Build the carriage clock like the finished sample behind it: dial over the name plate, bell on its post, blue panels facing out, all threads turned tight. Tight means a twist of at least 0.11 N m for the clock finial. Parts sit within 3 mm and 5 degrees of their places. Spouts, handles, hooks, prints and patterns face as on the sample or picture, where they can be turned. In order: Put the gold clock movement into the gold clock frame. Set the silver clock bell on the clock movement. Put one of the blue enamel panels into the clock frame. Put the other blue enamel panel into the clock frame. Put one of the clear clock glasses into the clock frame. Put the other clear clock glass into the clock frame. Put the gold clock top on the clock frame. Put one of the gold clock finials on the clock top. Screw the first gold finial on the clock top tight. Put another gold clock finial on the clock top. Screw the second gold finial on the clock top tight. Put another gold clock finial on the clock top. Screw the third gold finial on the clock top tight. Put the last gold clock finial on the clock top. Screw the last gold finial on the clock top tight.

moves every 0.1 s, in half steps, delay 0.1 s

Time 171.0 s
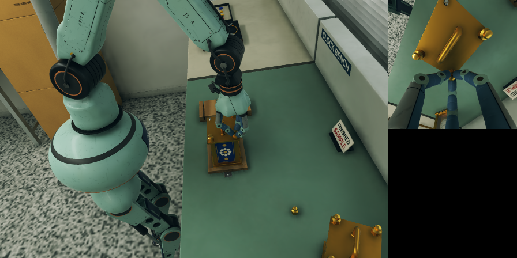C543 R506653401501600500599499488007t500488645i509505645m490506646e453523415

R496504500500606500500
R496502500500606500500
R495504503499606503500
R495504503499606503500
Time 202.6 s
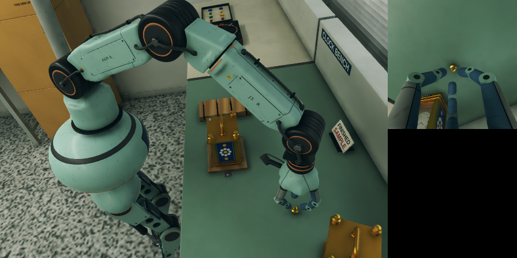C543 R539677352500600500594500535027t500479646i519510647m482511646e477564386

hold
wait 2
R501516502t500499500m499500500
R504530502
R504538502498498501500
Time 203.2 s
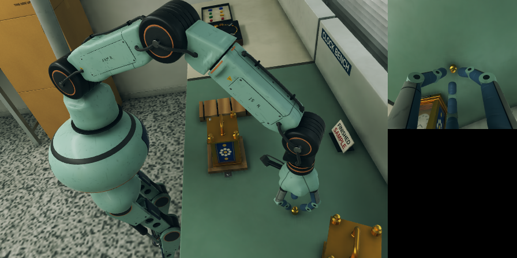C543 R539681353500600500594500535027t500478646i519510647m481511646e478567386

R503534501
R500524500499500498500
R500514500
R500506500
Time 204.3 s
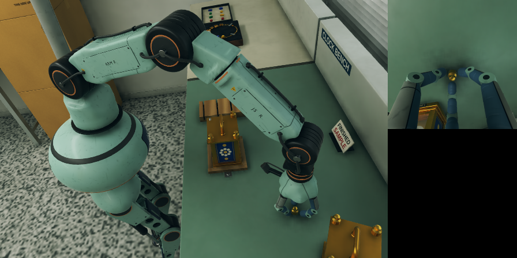C543 R540686353500600499594500535024t500480647i517510647m482510646e479570385

Rt500505500i496498500m504498500
Rt500505500i496498500m504498500
Rt500505500i496498500m504498500
Rt500505500i495497500m504498500
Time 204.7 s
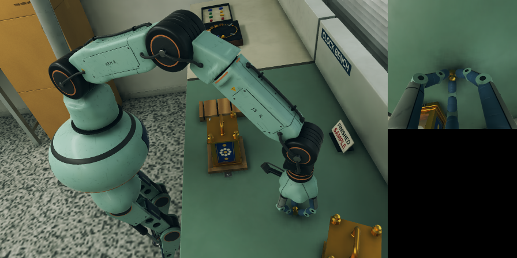C543 R540686353500600499594500535014t500486647i513508647m487508647e479570385

Rt500501499i498499499m501499499
Rt500504498i494496497m505497497
Rt500505497i493496495m507496496
R500494500
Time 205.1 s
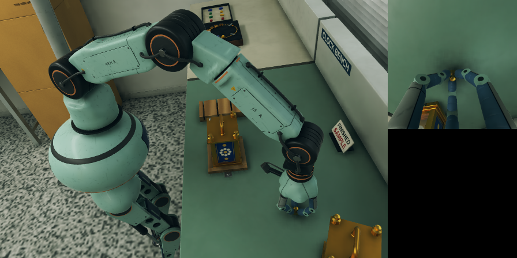C543 R540686353500600499594500535010t500488646i511506647m488507646e479570385

R500478500i494497497
R493460508500490500500m508496496
R482444524500474500500t500506497i493496496m509495495
R468432546501456502500t500507497i491495496m510495495
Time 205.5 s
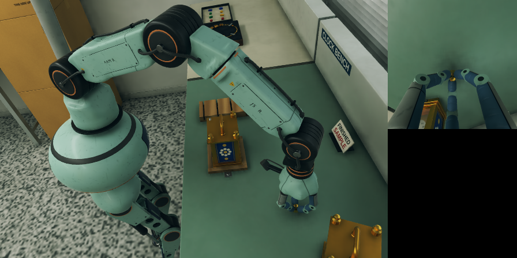C543 R539680354500600499591500540009t500488646i511506646m488507646e477562388

R457426562501440502500t500507496i490495494m510494494
R450426570501432502500
R448426574501428502500i490496495
R444428576501424502500i491496495
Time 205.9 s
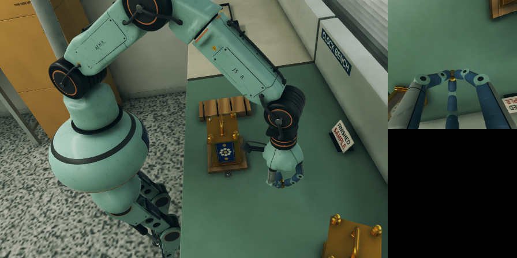C543 R529664367501600499565500576008t500488646i510505646m488506646e468542397

R443434578501422502500
R442438579501420502500
R443438581502418503500
R439440583502416503500
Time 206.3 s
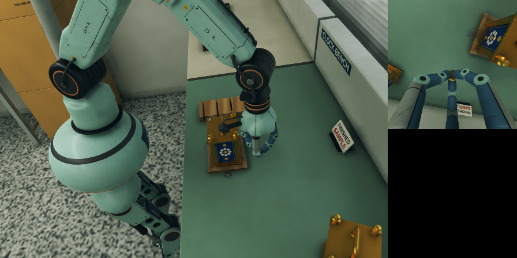C543 R517650384501600499511501599008t500488646i510506646m488506646e455526409

R439446583501416502500
R437450587501412502500
R438456589502412503500
R436464590502410503500
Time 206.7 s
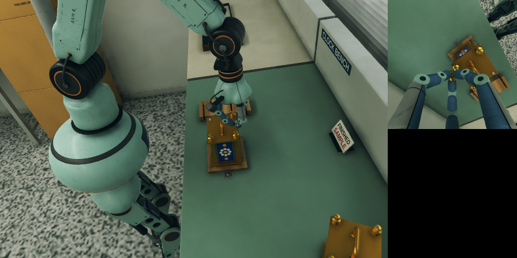C543 R503639403501600499450501586008t500488646i510506646m488506646e440515419

R436478590501412502500
R441500582503418501500
R453526566503434501500
R469544543501456502500
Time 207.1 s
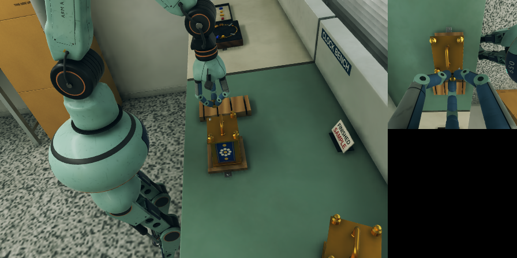C543 R490636421501600500409501541008t500488646i510506646m488506646e430511426

R485548522501478502500
R495540507503492501500
R499526503
R500514500
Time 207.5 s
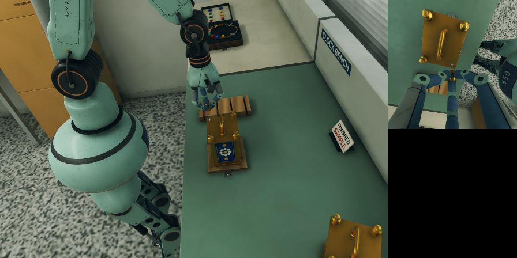C543 R487645425500600500404500526008t500488646i510506646m488506646e436513426

hold
R500500500
hold
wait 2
R500512500i491497496
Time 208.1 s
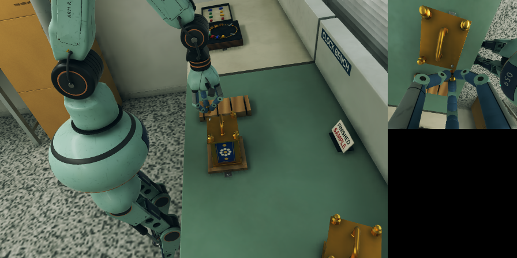C543 R487646425500600500404500526008t500488646i510506646m488506646e436514426

R501524497498500501500
R501526497
R499522498
R500516500
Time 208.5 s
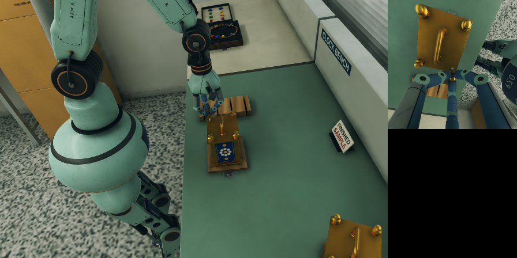C543 R487651425499600500404500526008t500489646i510506646m488506646e441516426

R500510500
R501504497
R501502495
R501504497
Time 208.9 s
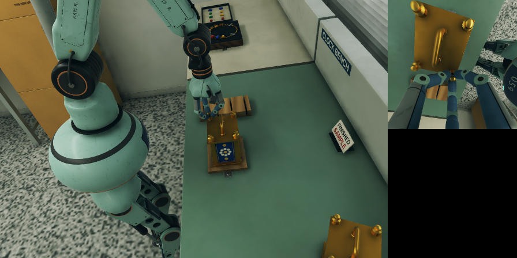C543 R487653424500600500404500526008t500489646i510506646m488506646e442516426

R500504500
Rt500505498i493497496m509495495
R498502501t500504498i494498497m508496496
hold
Rt499505497i493498496m509495495
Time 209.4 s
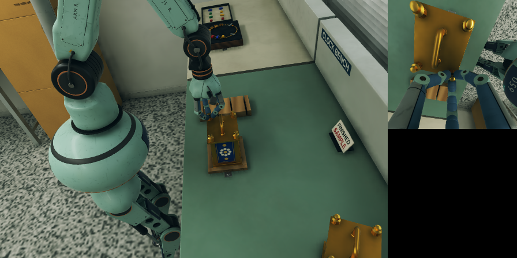C543 R487653424500600500404500527008t500489646i510506646m488506646e442517426

Rt499507497i492497496m510495495
Rt499507497i491497496m511495494
Rt499507497
Rt499507497
R500500500500506500500t499508496i489496494m513494493
R500500500500546500500t499510495i487494492m515492491
R500502500499588498500t499511495i486494492m516492491
R500502500499608498500t499510495
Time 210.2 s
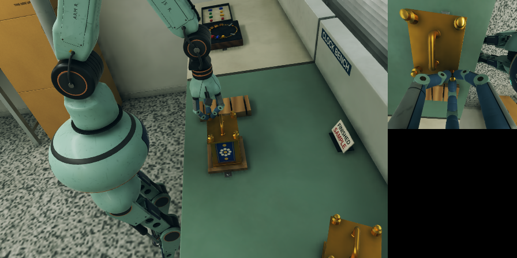C543 R487653424500600500417500556007t500489645i510505645m489507645e442517426

R500502500500614500500t499510495m515491491
R500502500500610500500
R500502500498612501500
R501502502498612501500
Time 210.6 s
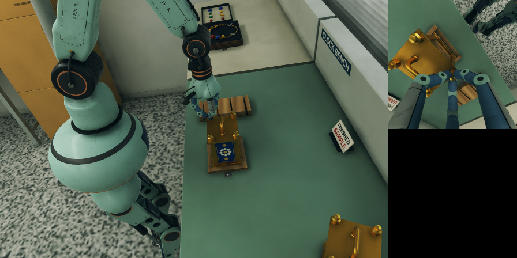C543 R487653424500600500486500599007t500489646i510505646m490506645e442516426

R501502502497614499500
R502502499499612498500
R502502499500610500500t499510494m512490492
R502502499500614500500i486493491m513492492
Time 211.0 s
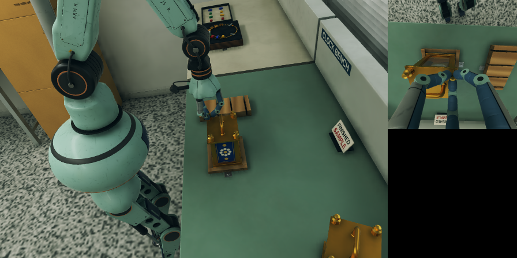C543 R487653425500600500565500576006t500489646i510505645m490506645e442516426

R502502499497612499500
R502502499497612499500
R503502498500612500500
R503502498500614500500
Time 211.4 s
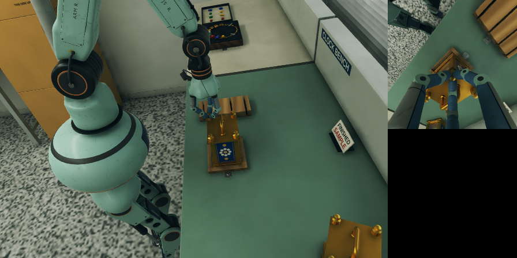C543 R487653425500600500600500503006t500489646i510504645m491506645e442517426

R501502497500614500500
R501502497497610499500
R501502497497612499500
R501502497500614500500
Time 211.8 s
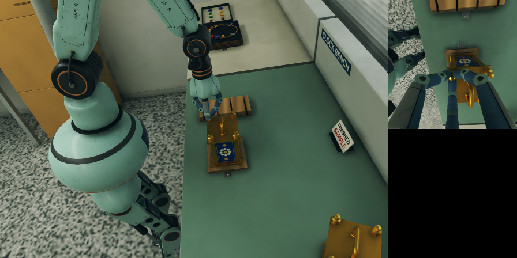C543 R487654425500600499569499428006t500488646i510504645m491505645e442517426

R501502497500612500500
R501502497500614500500
R499502498499612498500
R499502498499612498500
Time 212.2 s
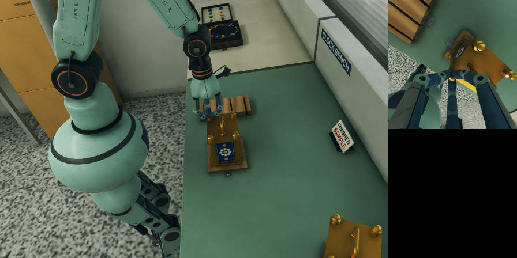C543 R487654425500600500492500400006t500488646i510504645m491505645e442517426

R499502498500612500500
R499502498500612500500
R499502498500612500500
R499502498499612498500
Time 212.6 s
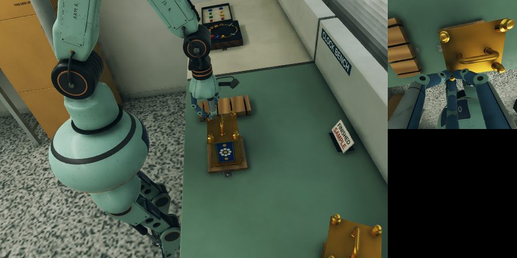C543 R487654425500600500421500439006t500488646i510504645m490505645e442517426

R499502498497606499500
R500502500500566500500
hold
hold
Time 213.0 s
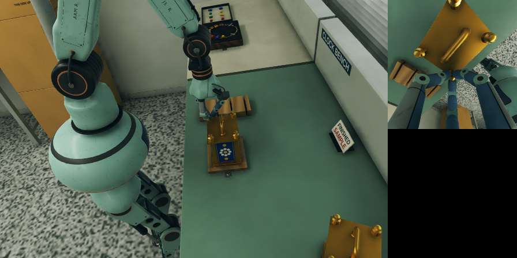C543 R487654425500600500401500485006t500488646i510504645m490505645e443517426

hold
R500500500t500506497i493497496m507496496
R500496500t500499500i499500500m500499500
R500494500t500498500i502501500m498501500
R500494500500492500500t500497500i502502500m498501500
R500496500500454500500m499501499
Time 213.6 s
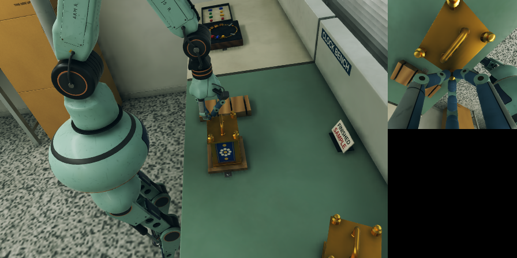C543 R487653425500600500401500484010t500486646i512505645m488506646e442516426

R500496500500412500500i501501500
R500498500500390500500t500498500i502502500m498501500
R500498500500386500500i502502501m498501501
R500500500500386500500t500498500i502502501m498501501
